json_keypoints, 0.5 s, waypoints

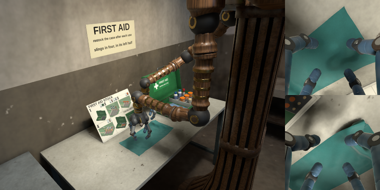R 582 15 897, -1 0 -100, -100 -1 1, 75, tips 0 -47 179, 47 0 179, 0 47 179, -47 0 179. L 476 246 897, -1 0 -100, -1 100 0, 84, tips 0 52 179, 52 0 179, 0 -52 179, -52 0 179. Base. Camera -231 1122 1678, 56 -73 -40, -81 -59 -5
{"right": {"points": [583.0, 15.0, 1017.5, 629.5, 15.2, 897.1, 534.8, 14.7, 897.8], "thumb": [0.0, -47.4, 178.8], "index": [47.0, -0.1, 178.7], "middle": [-0.1, 46.9, 178.8], "ring": [-46.9, 0.1, 179.1]}, "left": {"points": [477.0, 245.8, 1016.8, 475.3, 297.9, 896.8, 476.3, 193.8, 896.8], "thumb": [0.0, 51.9, 178.5], "index": [52.4, 0.2, 179.0], "middle": [-0.2, -51.8, 179.2], "ring": [-52.0, -0.2, 178.8]}, "base": [0.0, 0.0, 0.000]}

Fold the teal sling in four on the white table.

{"right": {"points": [602.0, 95.7, 988.7, 646.5, 120.8, 870.2, 567.1, 68.9, 867.4], "thumb": [0.0, -47.5, 178.8], "index": [46.9, -0.1, 178.6], "middle": [-0.1, 46.8, 178.7], "ring": [-46.8, 0.1, 179.0]}, "left": {"points": [411.4, 151.5, 990.0, 377.4, 194.9, 871.3, 435.6, 108.4, 868.9], "thumb": [0.0, 52.0, 178.5], "index": [52.2, 0.2, 179.0], "middle": [-0.2, -51.9, 179.1], "ring": [-52.3, -0.2, 178.7]}, "base": [0.1, 0.0, 0.000]}
